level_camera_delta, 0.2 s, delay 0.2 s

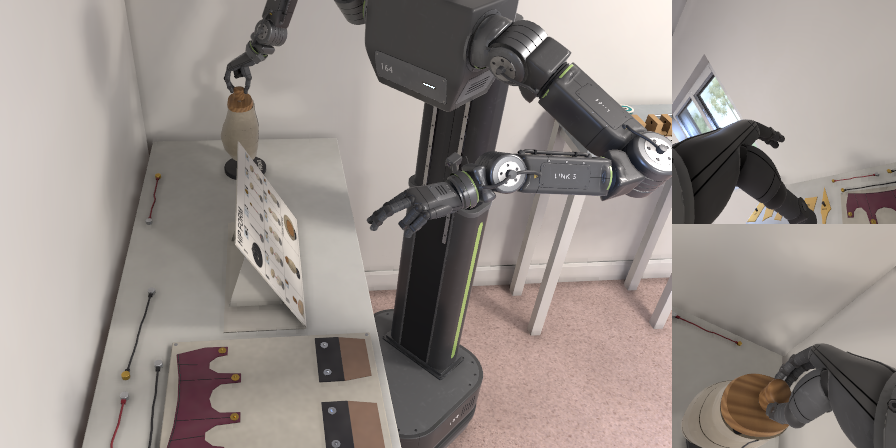R -251 846 1749, -1 100 -2, -96 0 27, 26, tips 12 20 105, 21 58 106, 5 59 105, -8 35 48, -18 35 43. L 119 661 865, -60 79 -11, 67 57 47, 81, tips 13 10 103, 20 -89 104, 5 -89 105, -8 -33 56, -18 -33 50. Base. Camera 1124, 2 60 80, 100 -4 0

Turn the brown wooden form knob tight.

R506504502502612497486t503523493i498488497m500490496r500500500l500500500 L501500500500500500500t500500500i500500500m500500500r500500499l500500500 B500500500
